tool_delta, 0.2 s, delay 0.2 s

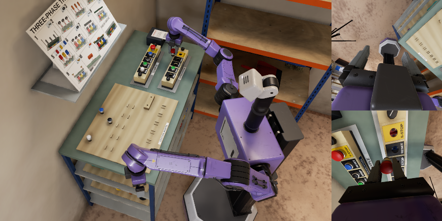R 80 1258 1380, -1 100 -1, 94 1 -34, 32. L -76 1077 443, 0 100 0, -18 0 98, 94. Base. Camera 1397, 2 81 59, 100 -3 0

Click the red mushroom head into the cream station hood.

R564530509500501500490 L500500500 B500500500
